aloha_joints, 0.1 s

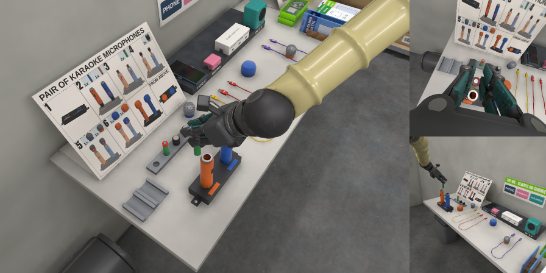R joints 129 11 56 108 71 50 95, 775 149 253, 67 16 -72, 22 -98 -1, 17. Torso joints 639. Base. Camera 426 440 815, 45 -42 -79, -67 -74 1
[2.251, 0.194, 0.983, 1.884, 1.244, 0.875, 1.660, 0.15, 0.639, 0.000, 0.000, 0.000]

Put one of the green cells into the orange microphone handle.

[2.254, 0.208, 0.986, 1.888, 1.333, 0.876, 1.590, 0.00, 0.639, 0.000, 0.000, 0.000]
